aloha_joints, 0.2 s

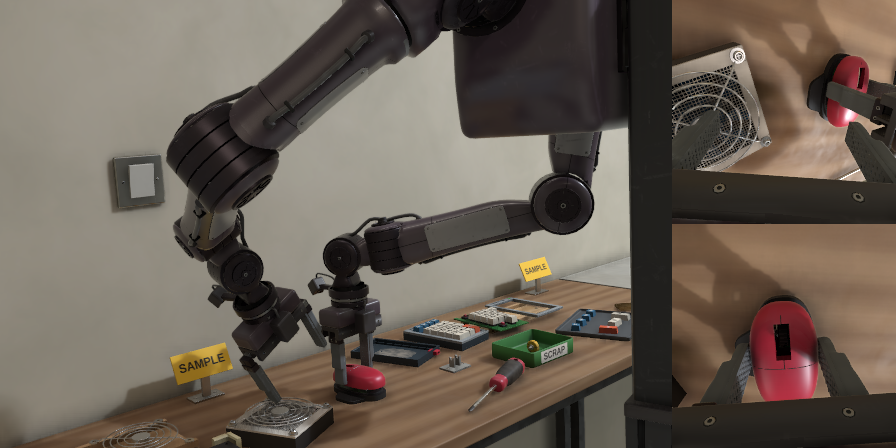R joints 5 -4 -26 75 6 -81 25, 439 -46 37, -1 0 -100, -10 -100 0, 57. L joints 43 38 -71 78 -57 -4 107, 444 94 89, -5 -50 -87, -10 -86 50, 110. Torso joints 916. Base. Camera -303 907 459, 62 -78 -13, -79 -62 -7
[0.742, 0.661, -1.243, 1.365, -0.993, -0.062, 1.873, 1.00, 0.093, -0.068, -0.447, 1.308, 0.111, -1.421, 0.439, 0.52, 0.916, 0.000, 0.000, 0.000]

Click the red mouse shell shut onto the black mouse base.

[0.742, 0.661, -1.243, 1.364, -0.993, -0.061, 1.873, 1.00, 0.099, -0.074, -0.442, 1.272, 0.108, -1.390, 0.437, 0.46, 0.916, 0.000, 0.000, 0.000]
